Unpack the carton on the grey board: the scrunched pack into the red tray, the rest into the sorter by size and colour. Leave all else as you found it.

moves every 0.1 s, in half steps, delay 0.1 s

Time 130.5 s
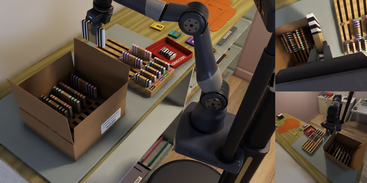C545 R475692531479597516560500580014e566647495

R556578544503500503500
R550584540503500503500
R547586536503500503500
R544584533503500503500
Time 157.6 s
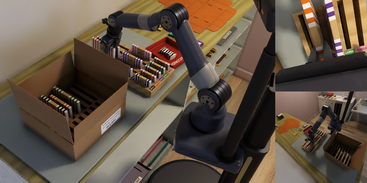C545 R482759587478596517560500580014e552666526

R504512499
hold
hold
R503498497499500498511
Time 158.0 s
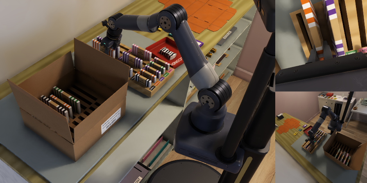C545 R482761587478596517560499580014e551667527

hold
R502498499
hold
R502496499
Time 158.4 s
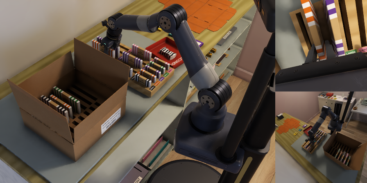C545 R482761587479596517560499580025e551668527

R502472499
R501444497
R500418494
R497404484
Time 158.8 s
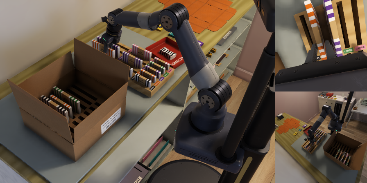C545 R482754586479596516560499580025e552666526

R490404459
R484418436
R478424425
R476426421
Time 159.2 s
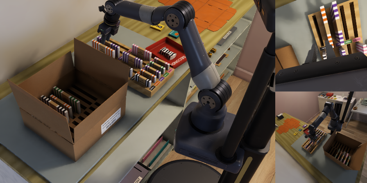C545 R479734576479596517560499580025e556659518

R478426421
R479428423
R476426421
R477428423
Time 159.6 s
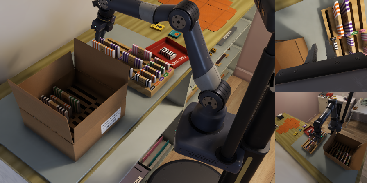C545 R474718559479596517560499580025e558654509

R476430419
R474438416
R472450410
R471468406
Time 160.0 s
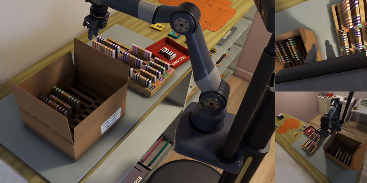C545 R468704541479596517560499580025e559652501

R470494404
R469522405498500501500
R469550418
R470570426
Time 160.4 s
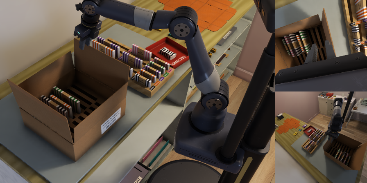C545 R461705520479596516560499580025e556652494

R472580440
R474588445
R475590447
R476586449
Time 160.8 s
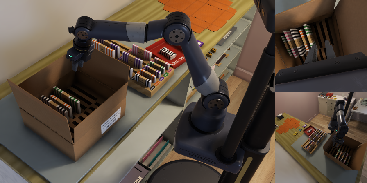C545 R454724507479596516560499580025e550655489

R476588451
R476586456
R481572464
R488552477
